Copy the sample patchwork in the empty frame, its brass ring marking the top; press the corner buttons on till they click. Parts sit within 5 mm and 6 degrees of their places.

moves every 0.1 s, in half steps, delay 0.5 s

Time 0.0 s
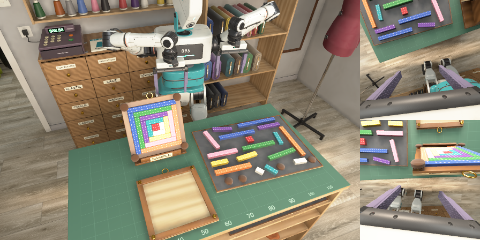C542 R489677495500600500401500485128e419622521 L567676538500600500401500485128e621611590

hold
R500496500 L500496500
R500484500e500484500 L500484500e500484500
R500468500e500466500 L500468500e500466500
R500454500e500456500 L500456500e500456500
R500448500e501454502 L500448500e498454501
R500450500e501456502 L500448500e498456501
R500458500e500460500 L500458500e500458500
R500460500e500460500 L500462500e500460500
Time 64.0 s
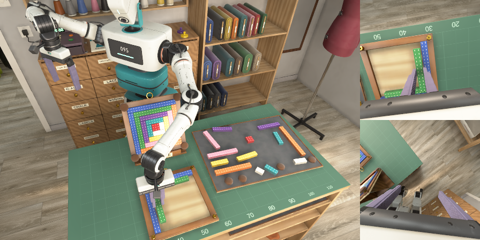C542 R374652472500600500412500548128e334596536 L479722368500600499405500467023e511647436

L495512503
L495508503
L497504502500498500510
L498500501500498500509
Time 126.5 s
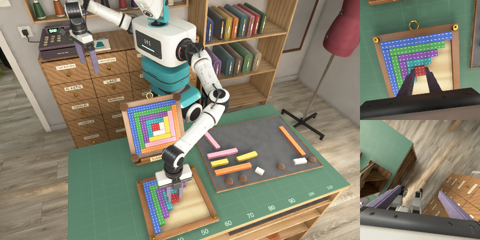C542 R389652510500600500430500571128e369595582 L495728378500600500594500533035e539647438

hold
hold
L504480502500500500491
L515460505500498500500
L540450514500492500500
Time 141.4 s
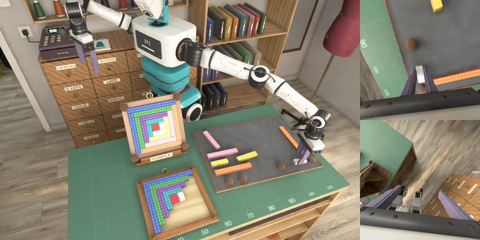C542 R389652510500600500430500571128e369595582 L641730429500600499483500599023e587644477

L396494458e499474503
L396500458499496503500e495482491
L396500458e492486482
L396500458501496502500e489492476
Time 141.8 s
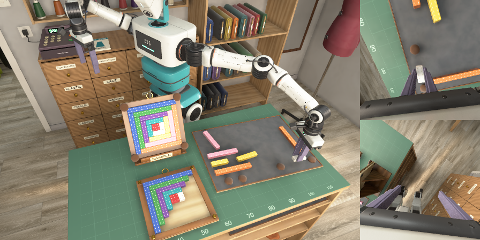C542 R389652510500600500430500571128e369595582 L635720426501600500482500598023e590633484

L396502458e488500475
L396502458500498500500
L397500460500496500500
L397500460499496503500
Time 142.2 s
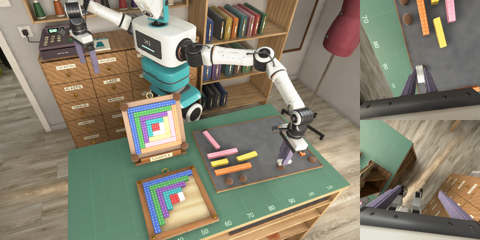C542 R389652510500600500430500571128e369595582 L616718418501600500480500598023e590626485

L396500458499496503500
L397502457
L398502459500498500500
L398500459500496500500
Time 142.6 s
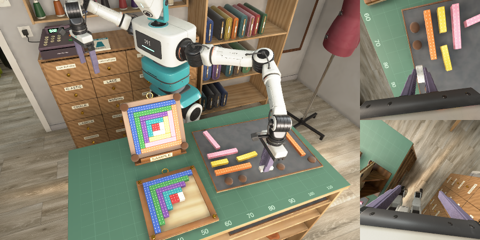C542 R389652510500600500430500571128e369595582 L590718408501600500477500597023e587625479

L397500457
L397500457500496500500
L397500460
L397500460498498501500
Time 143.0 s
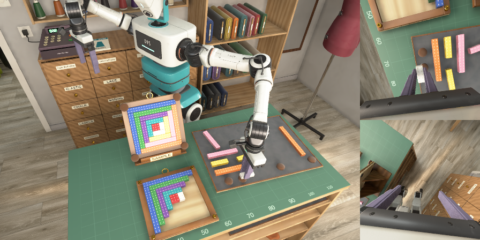C542 R389652510500600500430500571128e369595582 L567718399500600500475500597023e582627469

L397500457498496501500
L397500457e425526449
L396502458500496500500e415518452
L398502459
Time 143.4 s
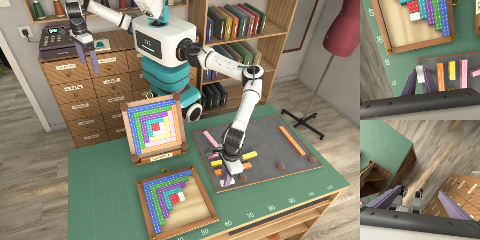C542 R389652510500600500430500571128e369595582 L545718390500600501472499596023e573634457

L410508464497498499500
L425512469497498499500
L449518479498498501500
L470522487
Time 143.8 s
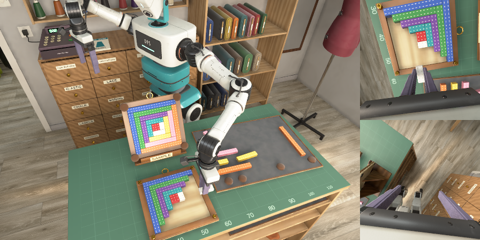C542 R389652510500600500430500571128e369595582 L522718381500600501470499595023e558641446

L490516494
hold
hold
hold
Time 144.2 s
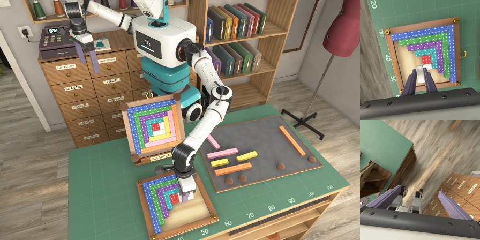C542 R389652510500600500430500571128e369596582 L502719373500600501468499595023e539645438

L499508498
L499514498
L499520498
L500520500
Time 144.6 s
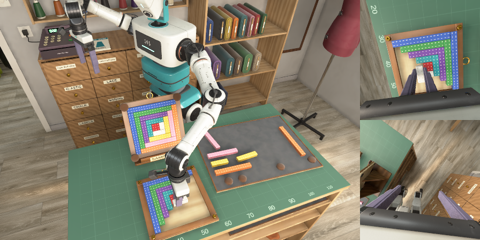C542 R389652510500600500430500571128e369596582 L498723371500600500467500594023e534646437

L497516502
L495512503
L493506504
L495502503500500500510
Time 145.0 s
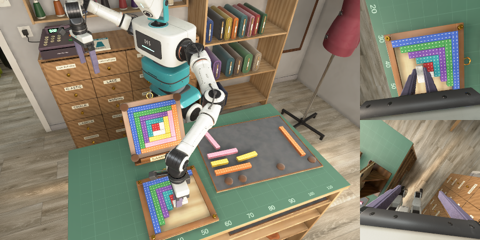C542 R389652510500600500430500571128e369596582 L498724371500600500467500594023e533647437

L498500501500500500509
hold
hold
hold
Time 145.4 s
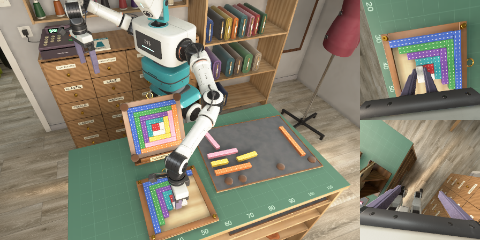C542 R389652510500600500430500571128e369596582 L497728371500600500467500594023e532648437

hold
hold
hold
L504482502500500500503
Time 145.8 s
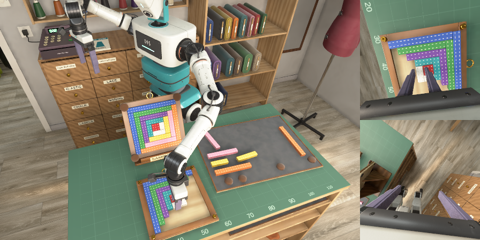C542 R389652510500600500430500571128e369596582 L497728372500600500467500594033e532648437

L509462511
L526452529
L546454548502502499500
L559464563
L567476572502502499500
L570488578500504500500
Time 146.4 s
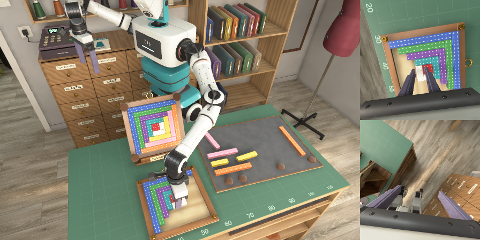C542 R389652510500600500430500571128e369596582 L497727372500600500467500595032e533648437

L570494578
L572498577503502501500
L572500577504502500500
L571502579503504501500
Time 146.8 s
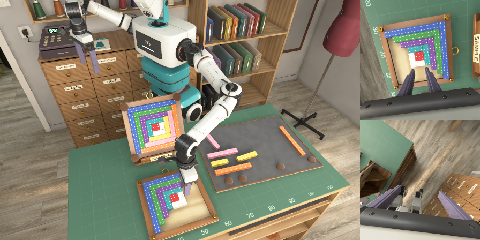C542 R389652510500600500430500571128e369596582 L508716383501600500468501595035e550643442

L570502578
L571508575503502501500e552468574
L568516574e543476572
L557526564502502499500
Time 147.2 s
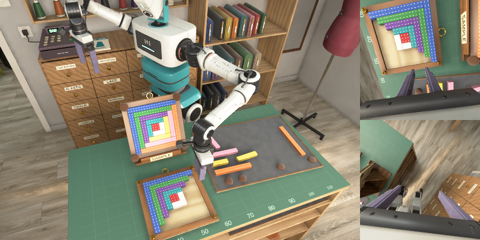C542 R389652510500600500430500571128e369596582 L523715400501600499470501595035e570636454

L548534551502504499500
L530536531
L512530514
L504518502
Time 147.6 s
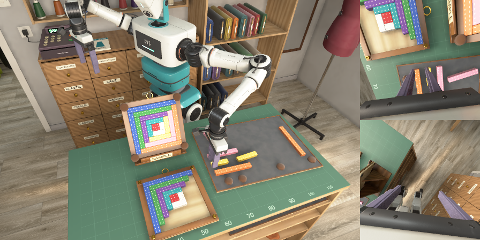C542 R389652510500600500430500571128e369596582 L538716417500600500472500596035e583627470

hold
L500500500
hold
L500502500
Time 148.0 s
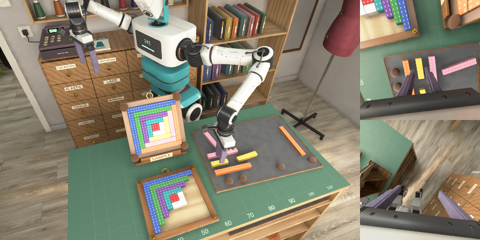C542 R389652510500600500430500571128e369595582 L547723426500600500474500597035e588623480

L500512500498500501500
L499524498
L499524498
L500516500
L500508500
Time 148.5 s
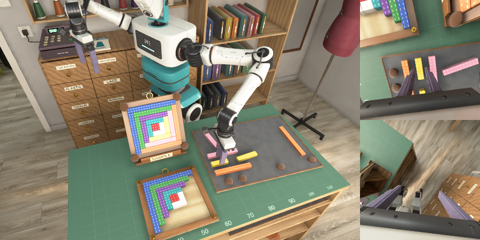C542 R389652510500600500430500571128e369595582 L547725426501600500474500597035e587623479

hold
hold
L500498500500500500465
hold
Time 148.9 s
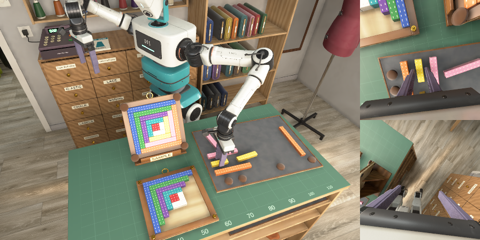C542 R389652510500600500430500571128e369595582 L547729426500600500474500597035e587624478

L500500500
hold
hold
hold
hold
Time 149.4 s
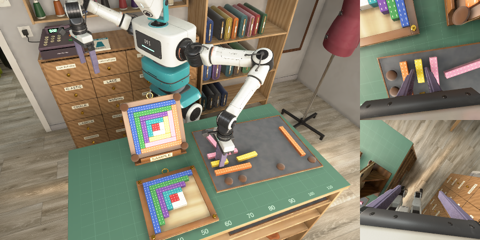C542 R389652510500600500430500571128e369595582 L547730426500600500474500596035e587624478

hold
L500482500501500502500
L499464498501502502500
L488456486501512502500
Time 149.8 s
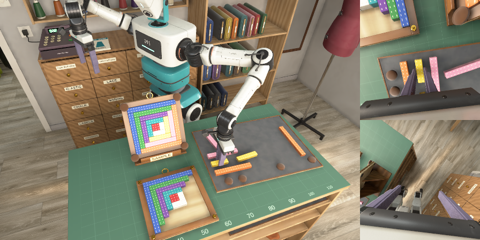C542 R389652510500600500430500571128e369595582 L547730426500600500474500596023e587624478

L476460474500524500500
L470470469500532500500
L468480465500534500500
L467488463500536500500e486526467
L467492463500536500500e483524466
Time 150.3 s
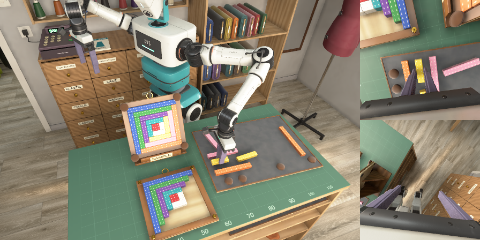C542 R389652510500600500430500571128e369595582 L547725426499600500475500597023e587623479

L466496462497536499500
L468500465499536498500
L467498463500536500500
L467498463498536501500
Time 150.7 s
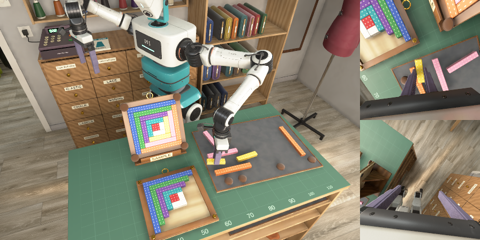C542 R389652510500600500430500571128e369595582 L540718419499600500499500600023e585625475

L467500463498536501500
L467500463498536501500
L466500464500536500500
L466500464499536498500
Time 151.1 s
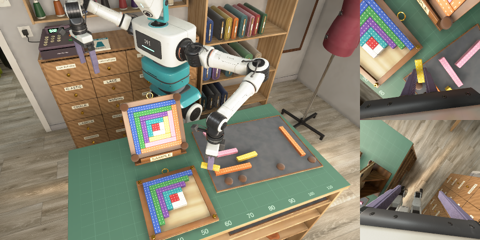C542 R389652510500600500430500571128e369595582 L533718410500600501527499596023e581630467

L467500463497536499500
L469500462498534501500
L467500463500534500500
L467502463500536500500
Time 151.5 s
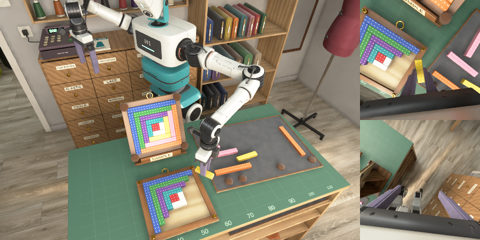C542 R389652510500600500430500571128e369595582 L526718402499600500553500585023e575633459

L467504463498536501500
L467506463498536501500
L470508469497532499500
L475512473497526499500
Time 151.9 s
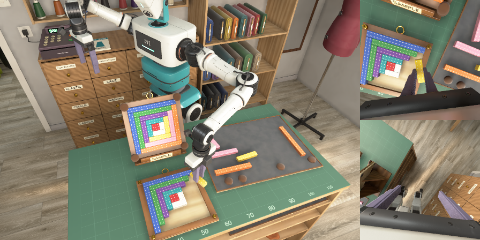C542 R389652510500600500430500571128e369595582 L519718394499600501573500568023e567637452

L484514479498520501500
L490516487500512500500
L495512496
hold
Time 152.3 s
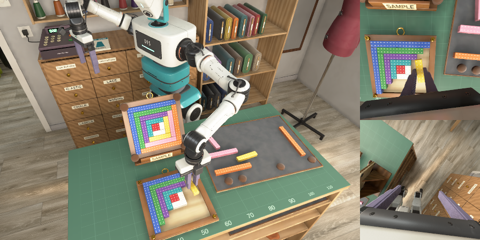C542 R389652510500600500430500571128e369595582 L512718387499600501588500548023e558641446

L500500500
hold
L500502500
L500510500
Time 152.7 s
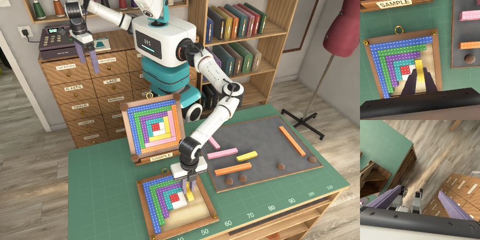C542 R389652510500600500430500571128e369595582 L508722383500600501594500533023e552643443

L500518500
L500522500500502500500
L498522501
L496516500
L497512502
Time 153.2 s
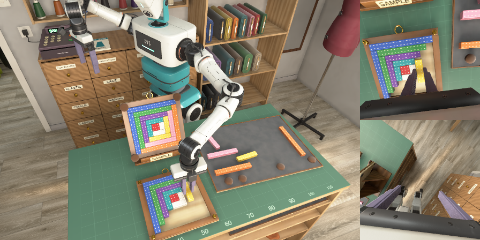C542 R389652510500600500430500571128e369595582 L508722383500600500594500534023e552643443

L497506502
L497502502500500500510
L498500501500500500509
L498500501
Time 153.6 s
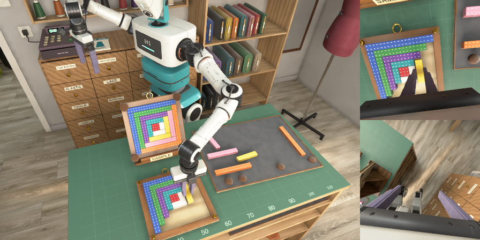C542 R389652510500600500430500571128e369595582 L508726383500600500594500533023e551645443

hold
hold
hold
hold
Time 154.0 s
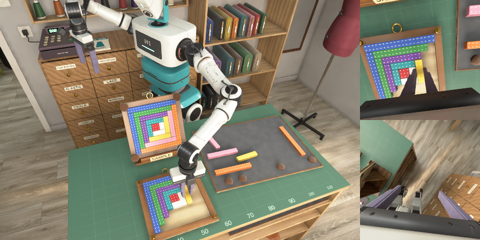C542 R389652510500600500430500571128e369595582 L507728383500600500594500533023e551645442

hold
L504482502499502498503
L510462506499506498500
L528454521500516500500
L547456533500526500500
L558466541500532500500
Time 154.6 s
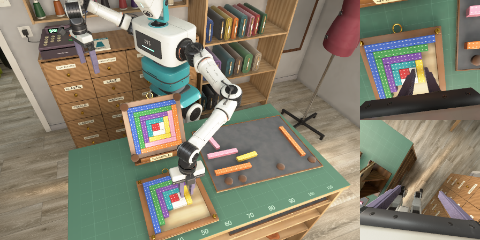C542 R389652510500600500430500571128e369595582 L507728383500600500594500533032e551645442

L560478544501536502500
L561486546503538501500
L563492545502536499500
L563496545502536499500
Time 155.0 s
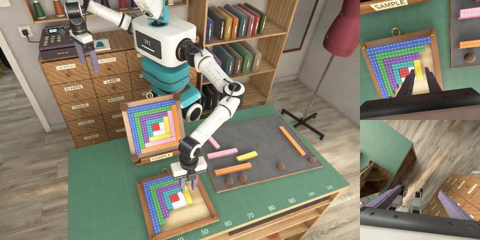C542 R388652510500600500430500571128e369595582 L510722385500600500596500527035e555643444

L563498545502536499500e546478548
L562500543500536500500e543482551
L562500543501536502500
L563500545503536501500
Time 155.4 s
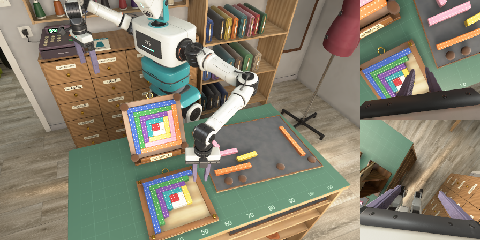C542 R389652510500600500430500571128e369595582 L521716393500600499600500504035e569636453

L563500545502536499500
L560502544500536500500
L562500543500536500500
L563500545502536499500
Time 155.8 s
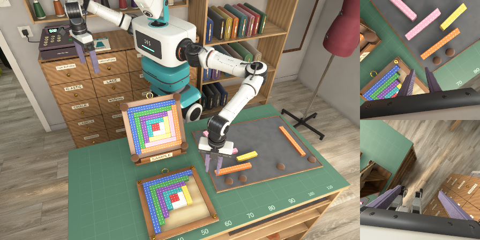C542 R389652510500600500430500571128e369595582 L537715404500600499596499473035e579631465

L563500545502536499500e521488557
L562502543500536500500e519494558
L562504543500536500500
L562510543502536499500
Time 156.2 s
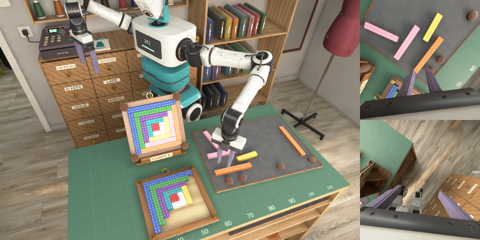C542 R389652510500600500430500571128e369595582 L549715413500600499587500451035e586625477

L560516544502536499500
L555524540500534500500
L547532533500528500500e506508531
L531534522502518499500e504510516
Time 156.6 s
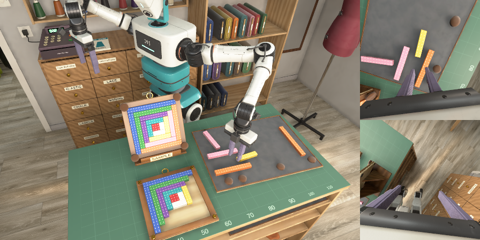C542 R389652510500600500430500571128e369595582 L564716424500600499568499426035e591622490

L515530510500508500500e502512499
L506518503
hold
hold
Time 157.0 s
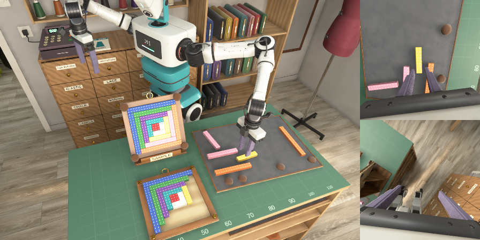C542 R389652510500600500430500571128e369595582 L577719433500600499546500411035e593620500

hold
hold
L499512498502502499500
L500524496
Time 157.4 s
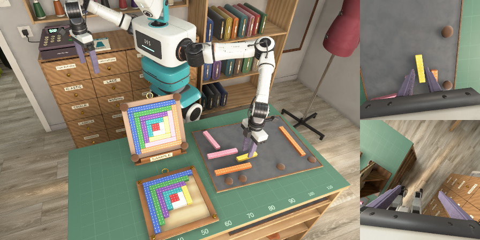C542 R389652510500600500430500571128e369595582 L581725436500600499538500407035e594622502

L501524497
L501514497
L500506500
hold
hold
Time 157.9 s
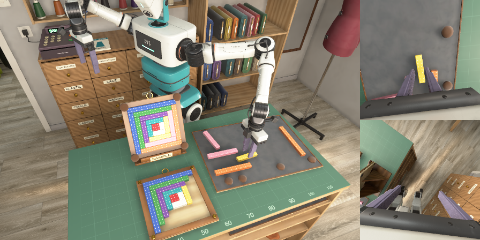C542 R389652510500600500430500571128e369595582 L581726436500600500537500407035e594622501

L500500500500500500465
hold
hold
hold
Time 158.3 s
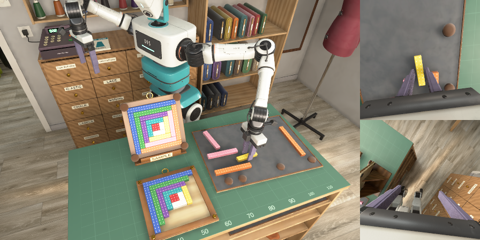C542 R389652510500600500430500571128e369595582 L582730436500600500537500407035e594623499

hold
hold
L500480500
L495460496
L475452480
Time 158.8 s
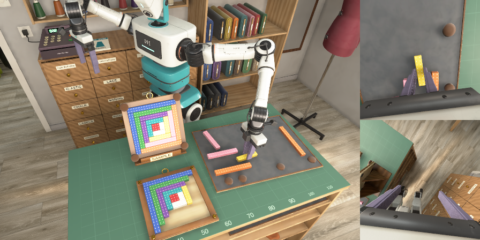C542 R389652510500600500430500571128e369595582 L582730436500600500537500407023e594623499

L452454461e495502471
L432466442500502500500e490510446
L422480432e483516427
L417492428e478518421
L416498426500502500500e471522417
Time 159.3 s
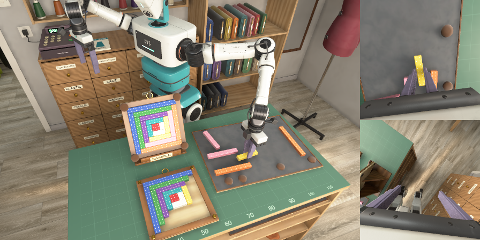C542 R389652510500600500430500571128e369595582 L581726435500600500537500407023e594622500

L417500428e464526417
L416500426e458528418
L417502428e453530421
L416500426497502499500e447532424
